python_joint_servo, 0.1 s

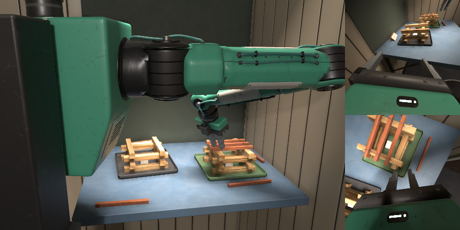R joints 93 76 -115 133 -130 80 -71, 447 -401 146, 31 -28 -91, -69 -72 -1, 29. L joints -23 49 -4 121 111 -30 88, 446 242 113, 57 -79 -24, -81 -49 -30, 110. Torso joints 713. Base. Camera -540 -313 510, 96 8 -25, 8 -100 0
right.servo_j([1.616, 1.326, -2.014, 2.321, -2.273, 1.389, -1.239])
right.gripper.move(0.029)
left.servo_j([-0.393, 0.861, -0.076, 2.105, 1.940, -0.524, 1.537])
left.gripper.move(0.110)
torso.move(0.713)
base.move(0.000, 0.000, 0.000)

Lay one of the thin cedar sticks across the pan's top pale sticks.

right.servo_j([1.559, 1.389, -2.029, 2.277, -2.313, 1.381, -1.143])
left.servo_j([-0.393, 0.861, -0.077, 2.105, 1.940, -0.523, 1.538])
